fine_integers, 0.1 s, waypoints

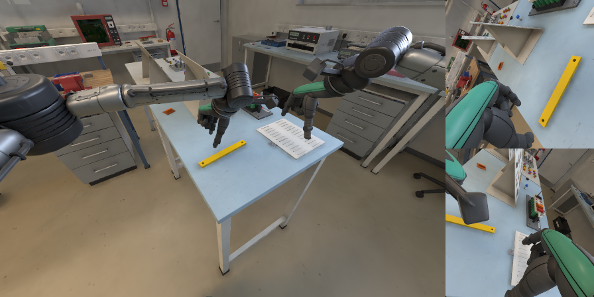R 551 -152 198, 0 5 -100, 94 35 1, 72, tips 15 -12 123, 15 106 124, 6 44 74, -10 40 66, -21 39 59. L 536 84 143, -9 24 -97, -94 -35 0, 33, tips 15 -14 124, 15 -80 125, 6 -44 74, -10 -40 66, -21 -39 59. Base. Head 6 35. Camera 144 10 450, 74 8 -67, 10 -99 -1
55054,-15216,19824,-17711,-25581,-573,7215,1499,-1241,12284,1529,10566,12371,642,4380,7381,-1017,4040,6562,-2123,3888,5939,53561,8373,14336,-24397,17004,3219,3311,1489,-1376,12412,1477,-8014,12536,610,-4359,7434,-962,-4034,6588,-2144,-3937,5939,0,0,0,1023,6039

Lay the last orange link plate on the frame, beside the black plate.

55063,-15406,19775,-17553,-25645,-581,7155,1559,-1190,12345,1533,10590,12375,644,4342,7307,-1020,4036,6569,-2083,3911,5877,53578,8296,14318,-24287,16970,3299,3288,1483,-1395,12413,1464,-7993,12535,613,-4365,7360,-962,-4047,6504,-2141,-3870,5963,850,5781,-818,1026,6021
